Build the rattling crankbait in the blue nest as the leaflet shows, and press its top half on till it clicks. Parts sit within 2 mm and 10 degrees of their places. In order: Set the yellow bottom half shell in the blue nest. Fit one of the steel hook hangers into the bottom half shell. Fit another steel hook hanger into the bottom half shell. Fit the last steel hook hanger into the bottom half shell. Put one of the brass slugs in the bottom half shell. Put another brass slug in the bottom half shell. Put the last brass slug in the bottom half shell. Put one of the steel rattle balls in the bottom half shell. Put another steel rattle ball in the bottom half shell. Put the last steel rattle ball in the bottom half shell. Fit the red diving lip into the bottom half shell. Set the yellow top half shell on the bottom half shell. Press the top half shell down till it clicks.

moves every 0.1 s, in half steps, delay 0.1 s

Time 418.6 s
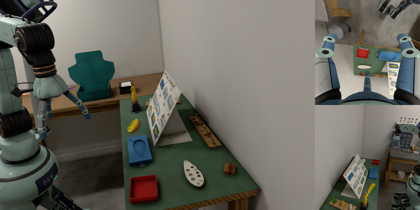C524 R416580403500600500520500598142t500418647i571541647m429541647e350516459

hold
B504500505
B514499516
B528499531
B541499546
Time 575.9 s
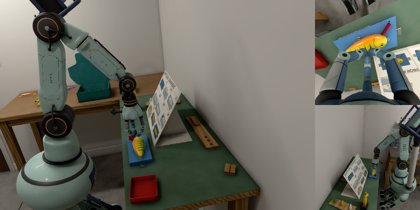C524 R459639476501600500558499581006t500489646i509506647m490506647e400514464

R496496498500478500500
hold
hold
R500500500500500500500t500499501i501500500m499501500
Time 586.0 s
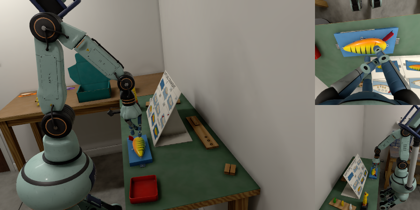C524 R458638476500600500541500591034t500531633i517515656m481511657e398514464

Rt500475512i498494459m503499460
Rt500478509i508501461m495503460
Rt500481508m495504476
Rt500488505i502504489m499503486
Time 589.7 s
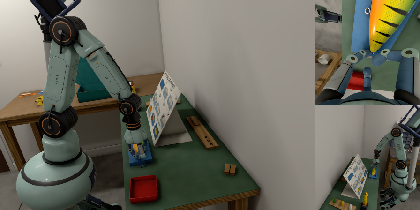C524 R464654451500600500600500493009t500500647i516510608m484509608e417519461

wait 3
R498500499
R496496498
R494490499
R494486499
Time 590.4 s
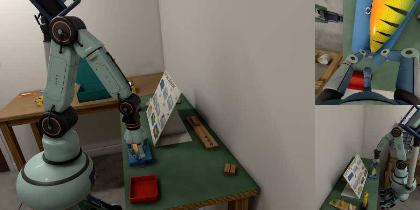C524 R463654451500600500600500493009t500500647i516510608m484509608e417519461

R496486500
R497492501
R499496502
hold
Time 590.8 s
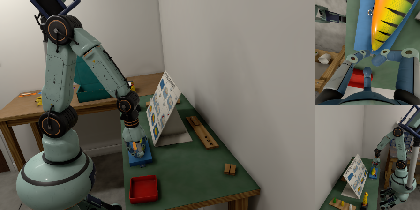C524 R462651451500600500600500493009t500500647i516510608m484509608e413518462

hold
hold
R504494502500482500500
R506488501500458500500
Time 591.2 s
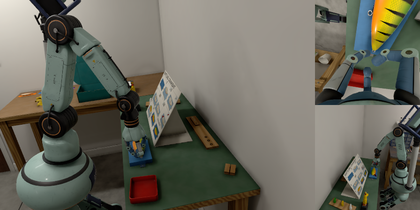C524 R462651451500600500600500495009t500500647i516510608m484509608e413518462

R513490501500438500500
R518494504500424500500
R522498506500418500500
R519500507500418500500
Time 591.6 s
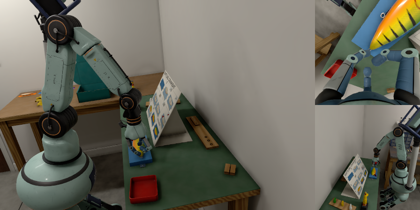C524 R465649452500600500590500543009t500500647i516510608m484509608e413518462

R519502507500418500500
R520504505500420500500
R516508503500432500500
R508512502500450500500
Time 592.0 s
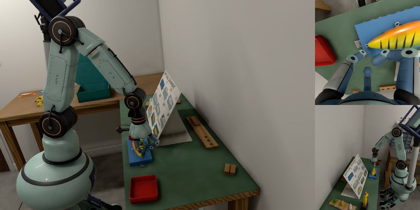C524 R470650453500600500549500587009t500500647i516510608m484509608e416519462

R502508501500472500500
hold
R500500500
hold
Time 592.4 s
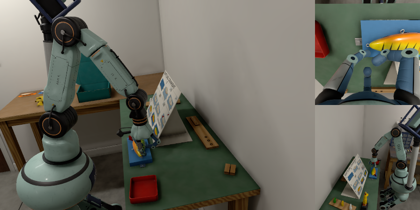C524 R470651453500600500533500594009t500500647i516510608m484509608e419520462

hold
R500506500
R500512500
R500514500
R500512500
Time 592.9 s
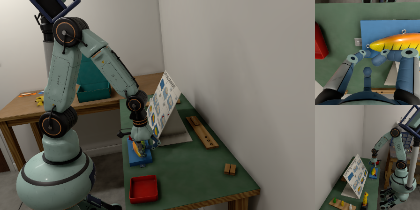C524 R470653453500600500533500594009t500500647i516510608m484509608e420520462

R498508499
R498504499
R498502499
R496500498
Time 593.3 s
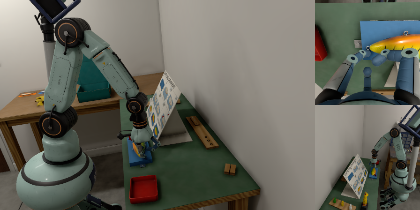C524 R470654453500600500533500594009t500500647i516510608m484509608e421521461

hold
R497500501
hold
R500500500
